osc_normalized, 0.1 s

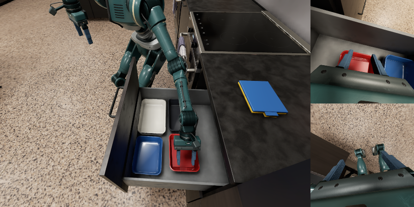R 349 51 443, 0 0 -100, 0 -100 0, 110. L 328 786 126, 41 46 -79, 73 -69 -2, 54. Camera 553 838 787, -41 -47 -78, -75 66 -1

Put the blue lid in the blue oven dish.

[0.000, 0.000, 0.000, 0.000, 0.000, 0.000, -1.00, 0.026, -0.016, 0.139, -0.018, 0.046, 0.010, 0.02]
